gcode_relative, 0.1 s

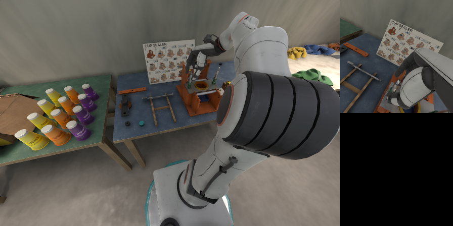R 557 -132 231, 1 29 -96, 100 8 4, 33, tips 21 29 177, 21 104 178, 9 62 105, -14 57 93, -31 56 84. Base. Head -15 50. Camera 15 136 587, 62 -17 -77, -26 -97 0

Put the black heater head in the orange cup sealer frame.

G91 G1 X-2.0 Y6.9 Z4.6 A-0.2 B-0.3 C1.5 S33.2
